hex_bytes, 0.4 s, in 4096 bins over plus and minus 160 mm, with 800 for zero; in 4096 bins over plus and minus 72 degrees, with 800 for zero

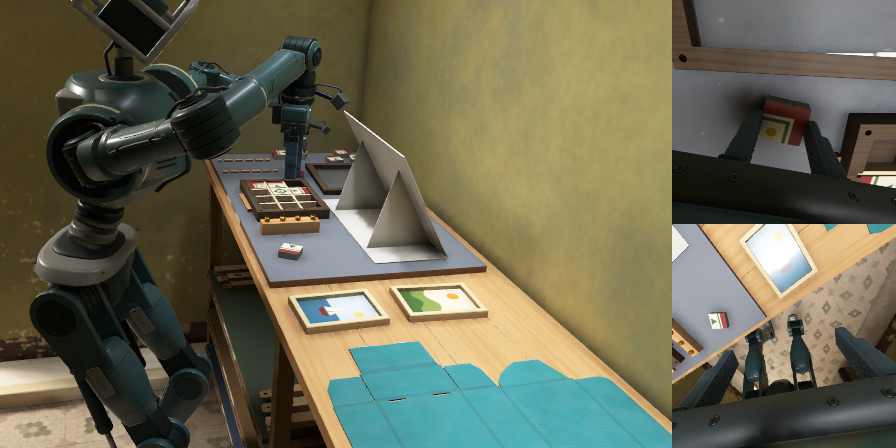R -48 415 1291, 0 100 0, -5 0 -100, 110. L -66 685 2060, 0 100 0, 9 0 -100, 47. Base. Camera 1590, 3 38 92, 100 -8 0

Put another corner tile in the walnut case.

8008008008008008000007FB8D2648801802686A83800800800
